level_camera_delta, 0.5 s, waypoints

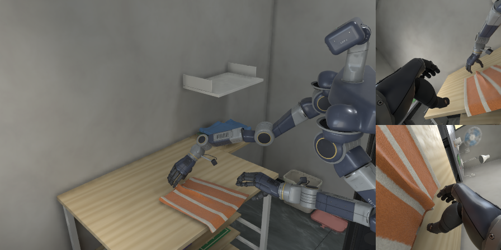R -71 885 1349, -41 89 18, -54 -8 -84, 74, tips 15 3 125, 21 91 126, 4 91 125, -12 91 122, -27 89 109. L 210 710 1014, -63 67 39, 58 74 -35, 70, tips 15 -5 124, 21 -89 126, 4 -90 125, -13 -89 122, -28 -91 109. Base. Camera 1735, -1 39 92, 100 3 0

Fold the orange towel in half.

R499498500500500500501t500500500i500501500m500500500r500500500l499504498 L500623499500500500499t500500501i500500500m500500500r500500500l500500500 B500500500
